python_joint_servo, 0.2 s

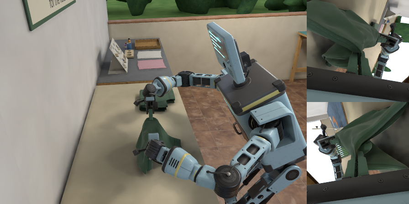R joints 108 46 -79 88 138 -55 23, 570 -110 979, 0 90 -44, 0 -44 -90, 4. L joints 99 44 -66 87 128 -61 29, 571 107 978, -1 -89 -45, 1 -45 89, 4. Torso joints 379. Base. Camera 613 1205 1764, -4 -89 -46, -100 6 -3
right.servo_j([1.879, 0.809, -1.387, 1.528, 2.408, -0.968, 0.394])
right.gripper.move(0.004)
left.servo_j([1.723, 0.762, -1.145, 1.517, 2.229, -1.067, 0.500])
left.gripper.move(0.004)
torso.move(0.379)
base.move(0.000, 0.000, 0.000)

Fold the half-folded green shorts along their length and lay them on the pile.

right.servo_j([1.910, 0.824, -1.381, 1.542, 2.461, -0.969, 0.398])
right.gripper.move(0.000)
left.servo_j([1.751, 0.778, -1.135, 1.535, 2.279, -1.062, 0.510])
left.gripper.move(0.000)
